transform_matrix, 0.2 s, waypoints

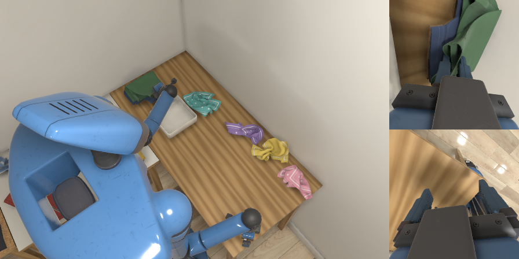R 351 -318 893, 0 -1 -100, -76 -65 0, 94. L 491 620 866, -6 73 -68, -5 68 73, 18. Base. Camera -1 -509 2378, 29 44 -85, 79 -61 -5
right matrix: 0.647 -0.763 0.004 0.351 -0.763 -0.647 -0.007 -0.318 0.008 0.002 -1.000 0.893; gripper: 0.094
left matrix: -0.997 -0.048 -0.057 0.491 -0.074 0.681 0.729 0.620 0.004 0.731 -0.682 0.866; gripper: 0.018
base: 0.000 0.000 0.000

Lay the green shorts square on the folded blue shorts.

right matrix: 0.647 -0.763 0.004 0.351 -0.763 -0.647 -0.007 -0.318 0.008 0.001 -1.000 0.892
left matrix: -0.997 -0.050 -0.057 0.491 -0.076 0.681 0.729 0.620 0.002 0.731 -0.682 0.866; gripper: 0.032
